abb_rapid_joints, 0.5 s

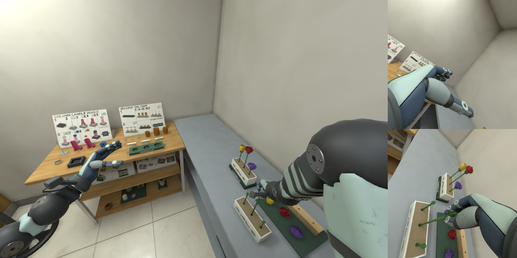R joints 142 -8 -14 123 -10 16 10, 494 -250 222, -1 1 -100, 98 -19 -1, 1, tips 13 33 104, 20 47 106, 5 47 105, -8 34 54. L joints 142 119 48 136 10 7 -16, 456 305 460, 56 -82 9, -81 -57 -14, 81, tips 13 10 103, 18 -89 104, 3 -89 105, -11 -90 102. Torso joints 833. Base. Camera 142 10 768, 84 8 -53, 10 -100 0
T_ROB_R: MoveAbsJ [141.9,-8.4,-13.8,123.3,-9.8,16.3,10.2], vmax, fine, tool0;
T_ROB_R: g_MoveTo 1.4;
T_ROB_R: Set_thumb [12.9,32.8,104.4];
T_ROB_R: Set_index [20.2,47.0,105.7];
T_ROB_R: Set_middle [5.2,46.7,105.2];
T_ROB_R: Set_ring [-8.2,33.9,54.4];
T_ROB_L: MoveAbsJ [142.3,118.8,47.8,135.5,9.8,7.0,-15.7], vmax, fine, tool0;
T_ROB_L: g_MoveTo 80.6;
T_ROB_L: Set_thumb [12.6,10.3,103.3];
T_ROB_L: Set_index [17.8,-89.0,104.3];
T_ROB_L: Set_middle [3.3,-89.5,105.3];
T_ROB_L: Set_ring [-10.6,-90.1,102.1];
Set_torso [832.7];
Set_base [0.0,0.0,0.0];

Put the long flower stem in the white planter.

T_ROB_R: MoveAbsJ [135.8,-7.6,-13.3,122.4,-8.9,21.6,10.7], vmax, fine, tool0;
T_ROB_R: g_MoveTo 0.2;
T_ROB_R: Set_thumb [12.6,33.9,103.7];
T_ROB_R: Set_index [19.9,45.9,105.4];
T_ROB_R: Set_middle [5.2,47.1,105.2];
T_ROB_R: Set_ring [-8.2,33.9,54.1];
